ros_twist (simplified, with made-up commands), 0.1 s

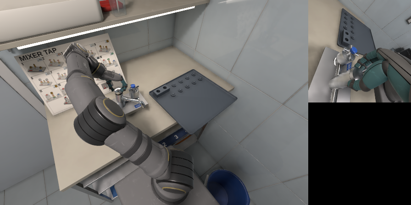R 480 -7 139, 0 -1 -100, -52 -86 1, 30, tips 12 15 105, 20 58 105, 5 59 104. Base. Head -34 50. Camera 3 116 591, 53 -36 -76, -56 -83 0

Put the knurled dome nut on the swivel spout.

twist: {linear: {x: 0.000, y: 0.000, z: 0.000}, angular: {x: 0.00, y: 0.00, z: 0.00}}
gripper: {position: 0.032}
thumb: {thumb_x: -0.002, thumb_y: -0.009, thumb_z: 0.000}
index: {index_x: -0.001, index_y: 0.009, index_z: 0.000}
middle: {middle_x: 0.000, middle_y: 0.010, middle_z: 0.000}
cmd_vel: {linear: {x: 0.000, y: 0.000}, angular: {z: 0.00}}
head: {pan: 0.00, tilt: 0.00}
